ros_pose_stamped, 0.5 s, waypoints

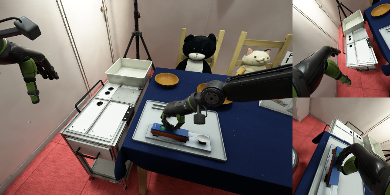R 443 -154 77, -1 1 -100, 56 83 0, 18, tips 15 29 124, 24 62 125, 6 62 125, -10 43 56, -22 42 51. L 461 242 295, 0 0 -100, -100 0 0, 96, tips 15 12 123, 21 -106 124, 4 -106 125, -13 -107 122, -28 -104 102. Base. Camera 106 -10 517, 77 -9 -63, -12 -99 0
right_pose: {position: {x: 0.4432, y: -0.1542, z: 0.0767}, orientation: {x: -0.292, y: -0.956, z: -0.002, w: 0.006}}
right_gripper: {position: 0.0182}
right_thumb: {thumb_x: 0.0146, thumb_y: 0.0287, thumb_z: 0.1242}
right_index: {index_x: 0.0237, index_y: 0.0617, index_z: 0.1254}
right_middle: {middle_x: 0.0062, middle_y: 0.0622, middle_z: 0.1252}
right_ring: {ring_x: -0.0099, ring_y: 0.0427, ring_z: 0.0564}
right_little: {little_x: -0.0219, little_y: 0.0419, little_z: 0.0512}
left_pose: {position: {x: 0.4612, y: 0.2420, z: 0.2950}, orientation: {x: 0.707, y: -0.707, z: -0.001, w: 0.001}}
left_gripper: {position: 0.0960}
left_thumb: {thumb_x: 0.0150, thumb_y: 0.0120, thumb_z: 0.1231}
left_index: {index_x: 0.0211, index_y: -0.1057, index_z: 0.1242}
left_middle: {middle_x: 0.0040, middle_y: -0.1062, middle_z: 0.1253}
left_ring: {ring_x: -0.0126, ring_y: -0.1069, ring_z: 0.1215}
left_little: {little_x: -0.0282, little_y: -0.1044, little_z: 0.1022}
base: {forward: 0.0000, left: 0.0000, turn_left: 0.000}

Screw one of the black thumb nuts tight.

right_pose: {position: {x: 0.4417, y: -0.1541, z: 0.0752}, orientation: {x: -0.480, y: -0.878, z: -0.002, w: 0.006}}
right_gripper: {position: 0.0035}
right_thumb: {thumb_x: 0.0172, thumb_y: 0.0402, thumb_z: 0.1212}
right_index: {index_x: 0.0225, index_y: 0.0561, index_z: 0.1234}
right_middle: {middle_x: 0.0060, middle_y: 0.0577, middle_z: 0.1235}
right_ring: {ring_x: -0.0102, ring_y: 0.0422, ring_z: 0.0563}
right_little: {little_x: -0.0214, little_y: 0.0416, little_z: 0.0510}
left_pose: {position: {x: 0.4611, y: 0.2425, z: 0.2950}, orientation: {x: 0.707, y: -0.707, z: -0.001, w: 0.000}}
base: {forward: 0.0001, left: 0.0000, turn_left: 0.000}
